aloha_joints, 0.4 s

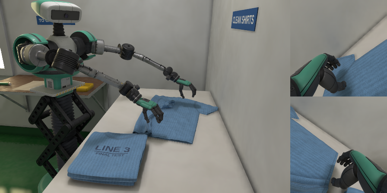R joints 95 17 -122 81 34 -46 97, 621 -19 94, 23 2 -97, 97 9 23, 51, tips 15 14 124, 21 80 125, 4 80 125, -12 81 122, -28 83 109. L joints 81 47 -105 47 88 -15 15, 699 440 94, 27 2 -96, -96 -8 -27, 52, tips 15 -13 124, 21 -80 125, 4 -81 125, -13 -80 122, -28 -83 109. Torso joints 312. Base. Camera 995 -1013 589, -37 87 -32, 92 39 0
[1.417, 0.813, -1.832, 0.827, 1.532, -0.257, 0.262, 0.54, 0.015, -0.013, 0.124, 0.021, -0.080, 0.125, 0.004, -0.081, 0.125, -0.013, -0.080, 0.122, -0.028, -0.083, 0.109, 1.651, 0.299, -2.125, 1.409, 0.592, -0.802, 1.693, 0.53, 0.015, 0.014, 0.124, 0.021, 0.080, 0.125, 0.004, 0.080, 0.125, -0.012, 0.081, 0.122, -0.028, 0.083, 0.109, 0.312, 0.000, 0.000, 0.000]

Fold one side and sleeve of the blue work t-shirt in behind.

[1.427, 0.832, -1.848, 0.858, 1.494, -0.255, 0.305, 0.52, 0.015, -0.016, 0.124, 0.021, -0.077, 0.125, 0.004, -0.078, 0.125, -0.013, -0.077, 0.122, -0.028, -0.079, 0.109, 1.652, 0.301, -2.124, 1.416, 0.589, -0.807, 1.695, 0.51, 0.015, 0.017, 0.124, 0.021, 0.077, 0.125, 0.004, 0.078, 0.125, -0.012, 0.078, 0.122, -0.028, 0.080, 0.109, 0.312, 0.000, 0.000, 0.000]
